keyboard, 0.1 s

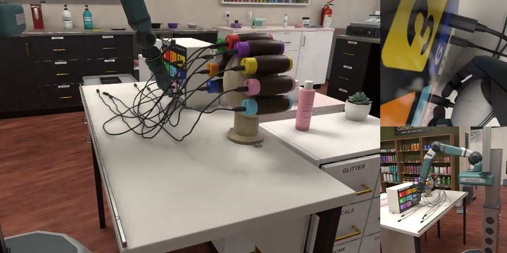R -72 322 1248, 24 61 75, 18 73 -66, 9, tips 17 29 107, 18 61 108, 6 45 64. Camera 370, 1 36 93, 100 -2 0

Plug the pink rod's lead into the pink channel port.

> z3 thumb 0 4 -1 index 0 -2 -1 middle 0 0 1
